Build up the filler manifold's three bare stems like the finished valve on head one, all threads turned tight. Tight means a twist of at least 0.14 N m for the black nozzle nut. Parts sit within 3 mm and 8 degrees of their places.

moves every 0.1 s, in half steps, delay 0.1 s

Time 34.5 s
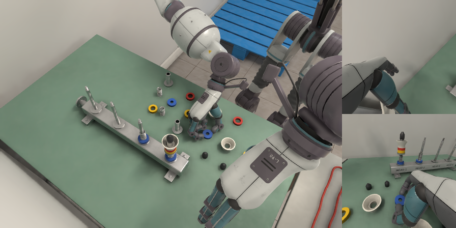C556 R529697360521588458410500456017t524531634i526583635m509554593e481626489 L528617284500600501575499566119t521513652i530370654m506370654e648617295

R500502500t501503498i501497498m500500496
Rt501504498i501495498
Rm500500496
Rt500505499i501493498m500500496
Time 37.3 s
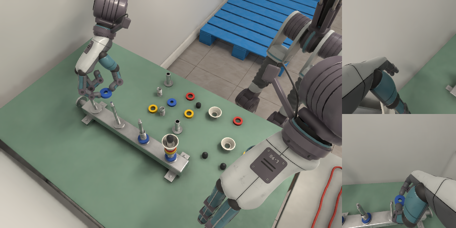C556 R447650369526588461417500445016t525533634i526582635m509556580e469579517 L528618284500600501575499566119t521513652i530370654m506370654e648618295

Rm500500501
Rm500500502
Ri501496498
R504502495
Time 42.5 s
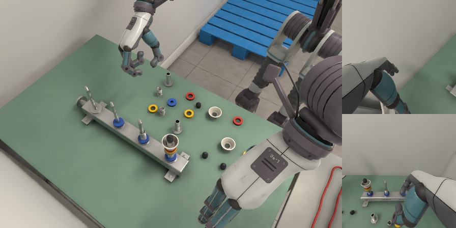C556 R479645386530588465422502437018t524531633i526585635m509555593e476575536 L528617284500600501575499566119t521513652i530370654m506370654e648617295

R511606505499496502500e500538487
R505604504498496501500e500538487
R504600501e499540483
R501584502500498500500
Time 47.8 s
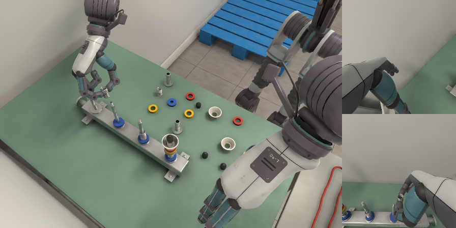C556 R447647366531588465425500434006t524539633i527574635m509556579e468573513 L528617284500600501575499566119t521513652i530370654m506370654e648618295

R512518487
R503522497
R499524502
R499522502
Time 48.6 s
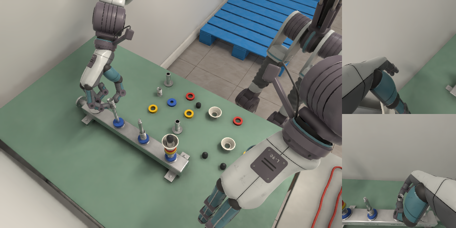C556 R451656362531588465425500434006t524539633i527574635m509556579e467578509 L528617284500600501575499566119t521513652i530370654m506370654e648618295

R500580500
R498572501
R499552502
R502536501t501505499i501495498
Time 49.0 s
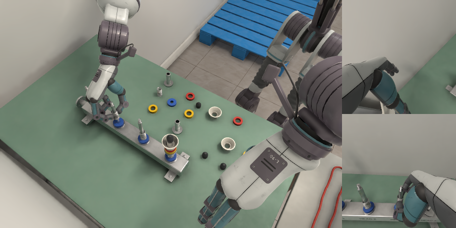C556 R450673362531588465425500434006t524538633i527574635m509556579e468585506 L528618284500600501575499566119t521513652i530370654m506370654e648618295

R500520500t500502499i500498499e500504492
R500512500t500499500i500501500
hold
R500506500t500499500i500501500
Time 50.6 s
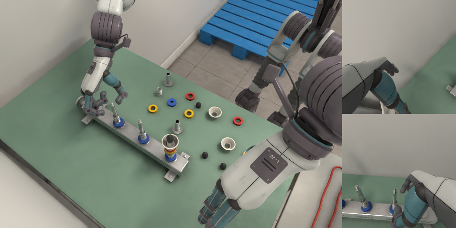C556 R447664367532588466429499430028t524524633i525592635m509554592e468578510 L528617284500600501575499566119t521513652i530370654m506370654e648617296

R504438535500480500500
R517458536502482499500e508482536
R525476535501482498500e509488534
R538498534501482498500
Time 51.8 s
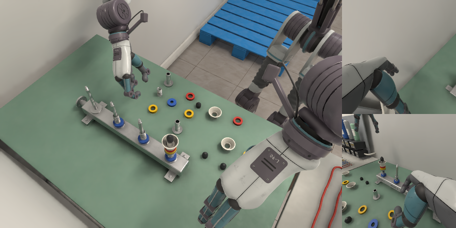C556 R474668388545589488474500404028t524524633i524592635m509554592e472580525 L528618284500600501575499566119t521513652i530370654m506370654e648618295

R566570524501476498500
R556560521501482498500
R542544514500490500500e502514494
R524524509500496500500
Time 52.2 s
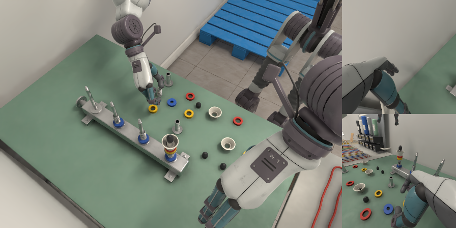C556 R488683394547588496491500400028t524524633i524592635m509554592e473588524 L528617284500600501575499566119t521513652i530370654m506370654e648618295

R510508503
hold
hold
hold
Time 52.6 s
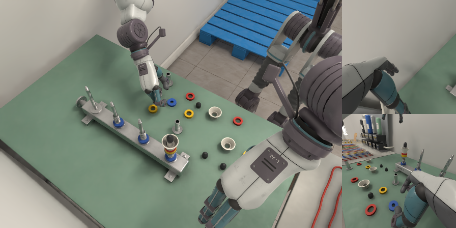C556 R491686395547588497493500400028t524524633i524592635m509554592e473589524 L528618284500600501575499566119t521513652i530370654m506370654e648617295

hold
R508504500
R517508499
R526518497
R526526495t500501500i500498500
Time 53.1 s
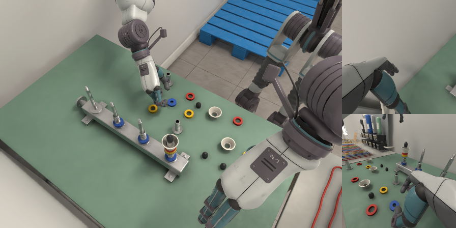C556 R492686395547588497493500400028t524524633i524592635m509554592e473589524 L528617284500600501575499566119t521513652i530370654m506370654e648617295

R520536497t500504500i501495500
R511542499t500505500
R504536501t500505500i501495500
R500526500i500495500
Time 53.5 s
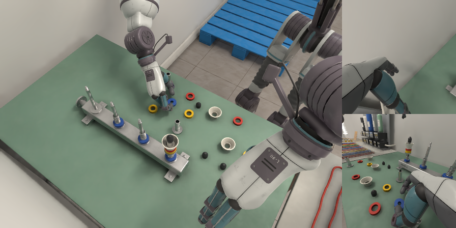C556 R497694394547588497493500400023t524527633i525588635m509554592e473593521 L528617284500600501575499566119t521513652i530370654m506370654e648617295

Rt500502500i500495500
R500504500t500502500i500495500
Rt500503500i501495500
Rt500500499i500499499
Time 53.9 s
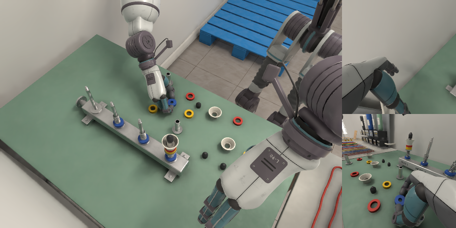C556 R497697394547588497493500400018t524531634i526583635m509554592e474595521 L528617284500600501575499566119t521513652i530370654m506370654e648617295

Rt500502498i500497498m500500498
Rt501505498i501495497m500499496
hold
Rt500506498i501493498m500500496
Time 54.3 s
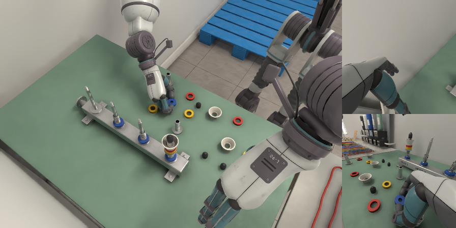C556 R497697394547588497493500400016t524532633i526581635m509554590e474595521 L528618284500600501575499566119t521513652i530370654m506370654e648617295

R500498500t500506498i501492498m500500496
R498484499m500500496
R492466500m500500496e496476505
R478446498500504500500
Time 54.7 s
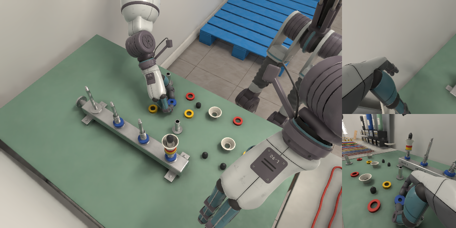C556 R497696394547588497493500400015t525532634i526581636m509554585e474594521 L528618284500600501575499566119t521513652i530370654m506370654e648618295

R462434495500510500500m500500496
R446430493500514500500
R434428491500516500500
R424432490500518500500t500506497m500502498e497466510
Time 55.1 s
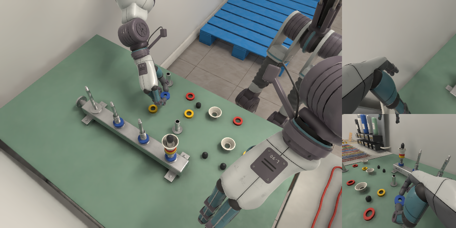C556 R489683393546589493487500401015t525532634i526581636m509554581e473587524 L528618284500600501575499566119t521513652i530370654m506370654e648617296

R420436487500518500500e495468503
R417440486500518500500
R414444487500520500500
R414446489500520500500
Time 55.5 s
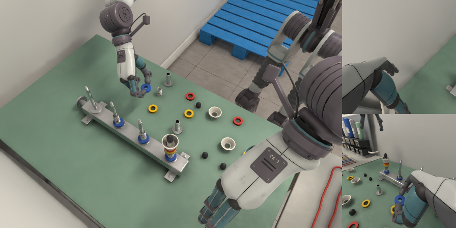C556 R472669390545588488474500404016t525532634i526581636m509556579e473581526 L528618284500600501575499566119t521513652i530370654m506370654e648617295

R414448487500520500500
R410450486500520500500e492480485
R410454486500520500500e490478483
R408458486499518502500e491482481
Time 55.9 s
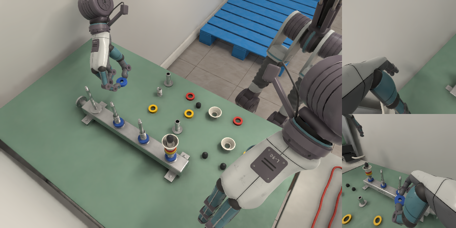C556 R453657387543588481459500409016t525532634i526581636m509556579e472577525 L528617284500600501575499566119t521513652i530370654m506370654e648617295

R408466486501518502500
R409472484499516502500
R414484487500514500500
R434496489
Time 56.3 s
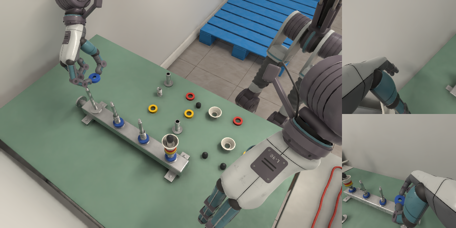C556 R433649383540588476448500415016t525532634i526581636m509556579e470575520 L528617284500600501575499566119t521513652i530370654m506370654e648617295

R456504493499504502500
R478506496
hold
R499500502
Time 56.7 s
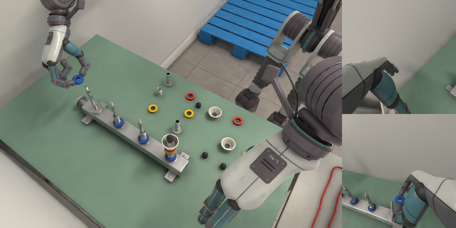C556 R422650382539588474445500417016t525532634i526581636m509556579e468577515 L528618284500600501575499566119t521513652i530370654m506370654e648617295

hold
hold
hold
R513502491e497490495
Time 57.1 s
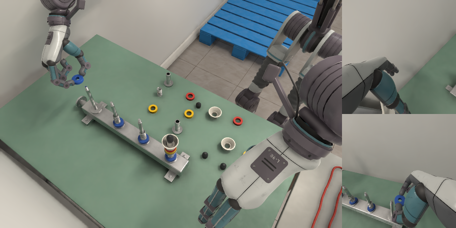C556 R422650382539588474445500417016t525532634i526581636m509556579e468577515 L528617284500600501575499566119t521513652i530370654m506370654e648617295

R523502484e497488495
R529502479
R528510483
R516514488
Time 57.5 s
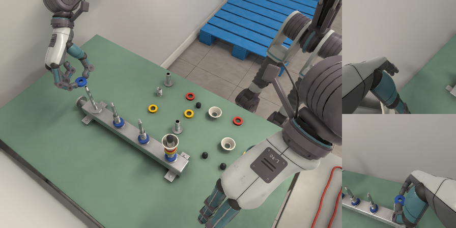C556 R426650379539588474444500417016t525532634i526581636m509556579e468575514 L528618284500600501575499566119t521513652i530370654m506370654e648617295

R506518495
R500522500
R500522500
R502524501
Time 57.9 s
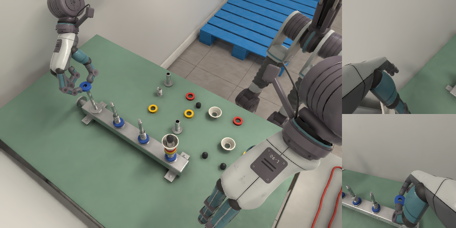C556 R428654378539588474444500417016t525532634i526581636m509556579e468577513 L528617284500600501575499566119t521513652i530370654m506370654e648617295

R500526500
R500540500
R500554500
R500570500e500526485
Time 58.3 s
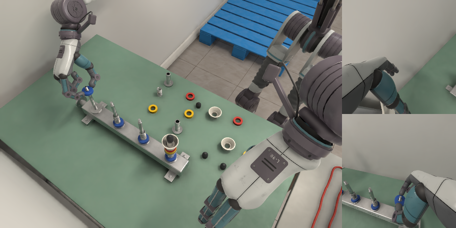C556 R428660378539588474445500417016t525532634i526581636m509556579e468580512 L528617284500600501575499566119t521513652i530370654m506370654e648617295

R500578500
R500572500
R500560500
R500544500
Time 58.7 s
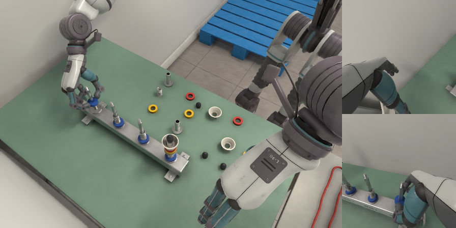C556 R428676378539588474445500417016t525532634i526581636m509556579e468587508 L528618284500600501575499566119t521513652i530370654m506370654e648618295

R500530500t499504498i501493497
R500516500t500501499i501498499
R500510500t500499500i500501500
hold
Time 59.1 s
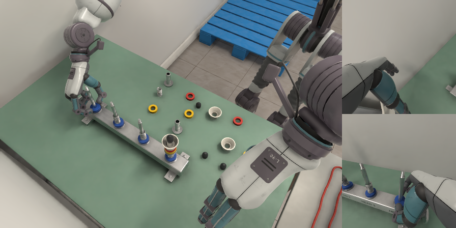C556 R428683378539588474445500417016t524532634i526582636m509556579e469592507 L528617284500600501575499566119t521513652i530370654m506370654e648617295

Rt500498500
Ri500501500
Rt500496501i499504500
Rt500492502i499509500m500499504
Rt500492501i499510499m500500507
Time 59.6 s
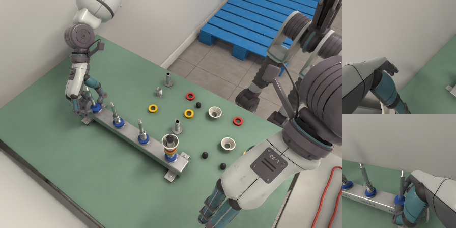C556 R428683378539588474445500417020t525530634i526584636m509556579e469592507 L528618284500600501575499566119t521513652i530370654m506370654e648618295

R498496501t500496499i500505499m500500507
R488488511t500501498m500500508
R481476523500502500500i500499500m500499506
R485468537500506500500m500499505e501470534
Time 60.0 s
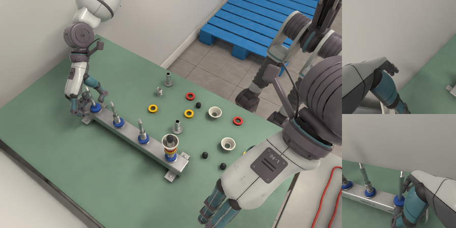C556 R427682379539588474445500417030t525523634i525592635m509555587e469591507 L528618284500600501575499566119t521513652i530370654m506370654e648618295

R497466547500512500500t500501500i500498500m500500503
R520476552502520501500t499504500i500495500
R542484550502526501500t499505500
R549490539500526500500t500505500i501496500
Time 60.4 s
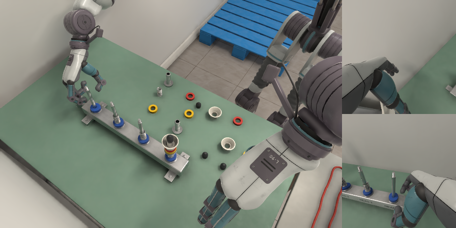C556 R427676388536589471437500422026t524526633i525590635m509554592e470583517 L528618284500600501575499566119t521513652i530370654m506370654e648618295

R542496527501522498500t500502500i500499500
R540502520501518498500i500498500m500500499e509476528
R538504519501518498500t500498500i500499500m500500501e515496536
R542504521500520500500t500501500e523526544
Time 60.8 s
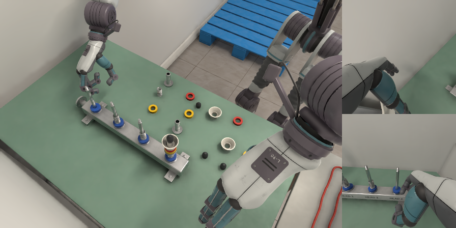C556 R436675394531589465425500434020t524530633i525586635m509555592e472575527 L528617284500600501575499566119t521513652i530370654m506370654e648618295

R547508524500524500500i500498499m500499500
R550504523500528500500t500501500i500500501m499500500
R555504525500532500500t500501500i500501500m500500499
R565508525500534500500i500501500m500501500
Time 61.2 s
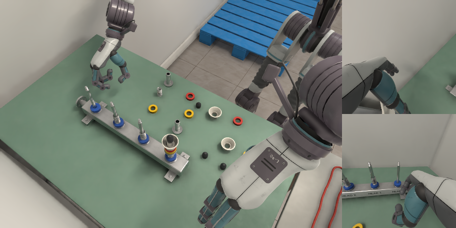C556 R446676399524589461414501448018t524531633i525585635m508554593e478581537 L528617284500600501575499566119t521513652i530370654m506370654e648617295

R570510525498536499500
R574512524498538501500
R576512526500538500500e507522504
R580512526500538500500m500499500e502522494
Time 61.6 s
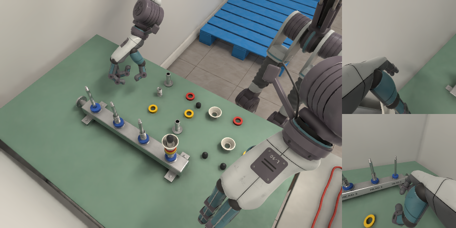C556 R460677405513588455404500473019t524531633i525586635m508555593e482586543 L528617284500600501575499566119t521513652i530370654m506370654e648617295

R584514527500538500500e500530487
R586516527500534500500e499536481
R574516524502524499500
R553510518502514499500
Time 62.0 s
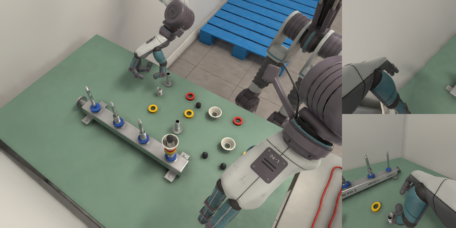C556 R477680411500588452400500500018t524531633i525586635m508554593e483592542 L528618284500600501575499566119t521513652i530370654m506370654e648618295

R528508510
hold
hold
hold
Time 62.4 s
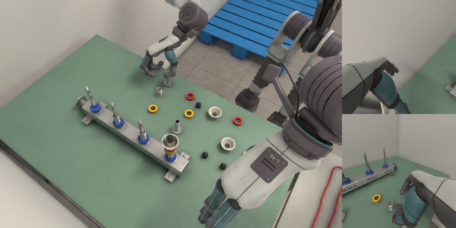C556 R484681413497588453400500507018t524531633i525586635m508554593e483595541 L528617284500600501575499566119t521513652i530370654m506370654e648617295

R500504487
R498506472t500502500i500499500
R497518462t500505500i500495500
R497530460
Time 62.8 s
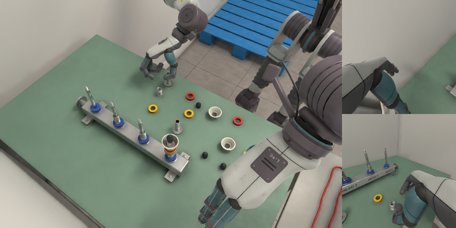C556 R484682411497588453400500507018t524531633i525585635m508554593e482597538 L528617284500600501575499566119t521513652i530370654m506370654e648617295

R498544472i500495500
R500552487i500495500e499526477
R502548499t500501500e500518485
R499532502t500502500i501495500
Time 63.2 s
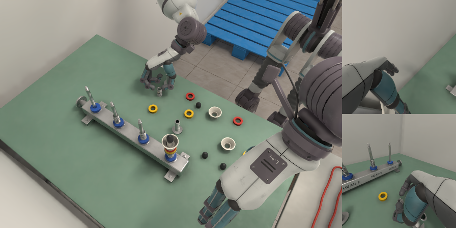C556 R483690405497589454400501506010t524536633i526579635m508554593e481604531 L528618284500600501575499566119t521513652i530370654m506370654e648617295

R499518502t500503500i500495500
Rt500503500
Rt500500499i500500499
Rt500502498i500498498m500500497
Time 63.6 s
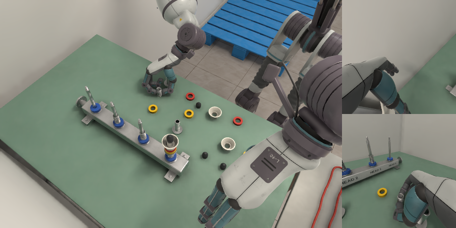C556 R483695405497588453400500507006t524538634i527575635m508554593e481605530 L528617284500600501575499566119t521513652i530370654m506370654e648617295

Rt501505497i501495497m500499496
hold
Rt501506498i501494498m500500496
Rm500500496
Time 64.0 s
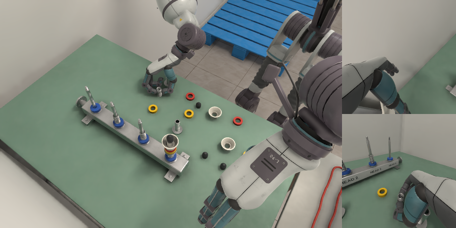C556 R483695405497588453400500507005t524538632i527574634m508553589e481606530 L528617284500600501575499566119t521513652i530370654m506370654e648617295

Ri501494498m500500496
Rt500507498m500500496
R498498499m500500496
R492484498
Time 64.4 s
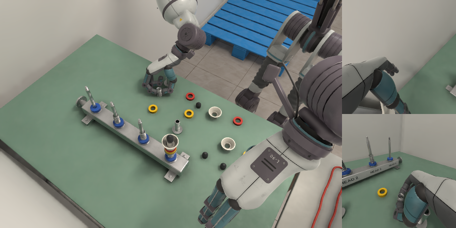C556 R483695405497588453400500507005t524539632i527574635m509554584e481605530 L528617284500600501575499566119t521513652i530370654m506370654e648617295

R483466495500498500500i501493497m500501497
R462446487500492500500
R439432480500486500500
R424430476500480500500m500502498e490440520
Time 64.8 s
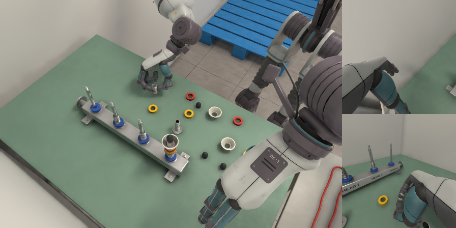C556 R478686403499588453400500503005t524539633i527574635m509554580e480602532 L528617284500600501575499566119t521513652i530370654m506370654e648617295

R416430473500476500500e489438516
R413432470500476500500
R410434472500476500500
R411436470500474500500
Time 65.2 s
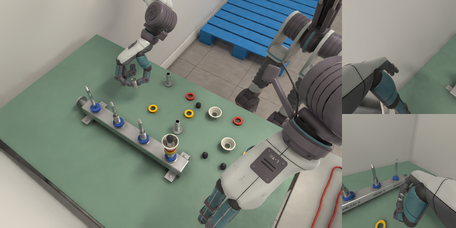C556 R460672396507589454401500486006t524539633i527574635m509556578e478590535 L528618284500600501575499566119t521513652i530370654m506370654e648618295

R410438472500474500500
R410438472498474499500e487462486
R411438470498476499500e483462478
R413438470500480500500e483468472
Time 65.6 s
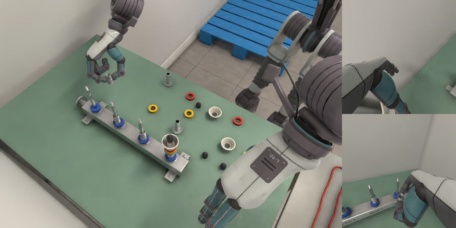C556 R441658390516588456406500467006t524539633i527574635m509556578e476582534 L528617284500600501575499566119t521513652i530370654m506370654e648617295

R421446473500482500500e482474468
R438454478499488502500
R458474488500494500500
R479484494
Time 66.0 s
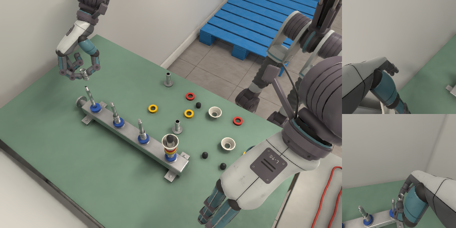C556 R426648385521589458410501456006t524539633i527574635m509556578e473576527 L528618284501600501575499566119t521513652i530370654m506370654e648617295

R494494498
hold
hold
R506502487
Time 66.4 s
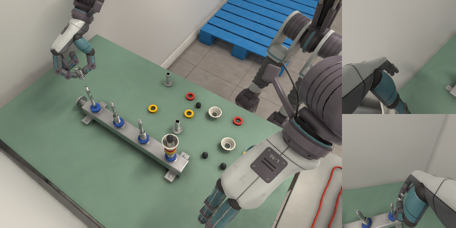C556 R425647384521588458410500456006t524539633i527574635m509556578e472575526 L528617284500600501575499566119t521513652i530370654m506370654e648618295

R512506474
R515508469
R515508471
R510512480
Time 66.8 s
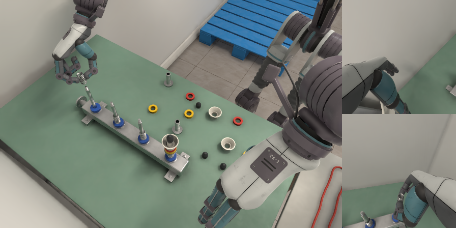C556 R427648379521588458410500456006t524539633i527574635m509556578e471577523 L528618284500600501575499566119t521513652i530370654m506370654e648618295

R504520493
R500522500
R500522500
R500522500
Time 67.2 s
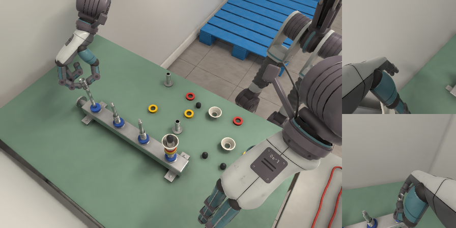C556 R428652377521588458410501456006t524539633i527574635m509556578e470579521 L528617284500600501575499566119t521513652i530370654m506370654e648618295

R500524500e499502496
R500534500
R500546500t501506499
R500564500
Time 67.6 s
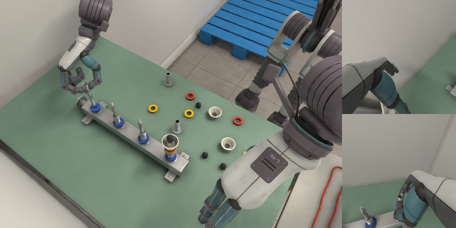C556 R428658377521588458410501456006t524539633i527574635m509556578e470580519 L528617284500600501575499566119t521513652i530370654m506370654e648617295

R498572499
R500568500
R500558500e500522487
R500540500e499514489
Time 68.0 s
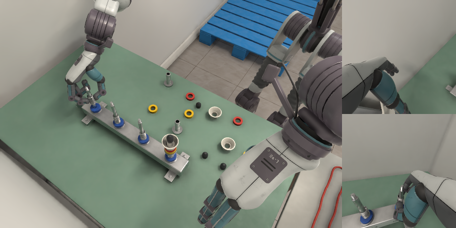C556 R428673377521588458410501456006t524539633i527574635m509556578e471587517 L528618284500600501575499566119t521513652i530370654m506370654e648617295

R500526500t501505498i501495498e500510494
R500514500t500502499i500498499
R500512500t500499500i500501500
hold
